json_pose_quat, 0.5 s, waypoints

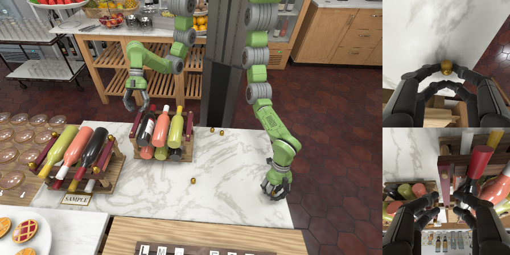R 556 -163 209, 49 22 -84, -42 91 0, 27, tips 18 -21 147, 18 21 147, -18 21 147, -18 -21 146. L 546 526 21, 23 18 -96, -61 79 0, 17, tips 18 17 145, 18 -16 145, -18 -5 142, -18 5 142. Base. Camera 1026 397 809, -60 -34 -73, -50 87 0
{"right": {"position": [0.556, -0.163, 0.209], "rotation": [0.275, -0.204, 0.938, 0.059], "gripper": 0.027, "thumb": [0.018, -0.021, 0.147], "index": [0.018, 0.021, 0.147], "middle": [-0.018, 0.021, 0.147], "ring": [-0.018, -0.021, 0.146]}, "left": {"position": [0.546, 0.526, 0.021], "rotation": [0.140, -0.321, 0.935, 0.048], "gripper": 0.017, "thumb": [0.018, 0.017, 0.145], "index": [0.018, -0.016, 0.145], "middle": [-0.018, -0.005, 0.142], "ring": [-0.018, 0.005, 0.142]}, "base": [0.000, 0.000, 0.000]}

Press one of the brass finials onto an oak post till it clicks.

{"right": {"rotation": [0.275, -0.204, 0.938, 0.060], "middle": [-0.018, 0.022, 0.147], "ring": [-0.018, -0.021, 0.147]}, "left": {"position": [0.546, 0.525, 0.033], "gripper": 0.003, "thumb": [0.018, 0.009, 0.143], "index": [0.018, -0.004, 0.141], "middle": [-0.018, -0.002, 0.141], "ring": [-0.018, 0.003, 0.142]}}
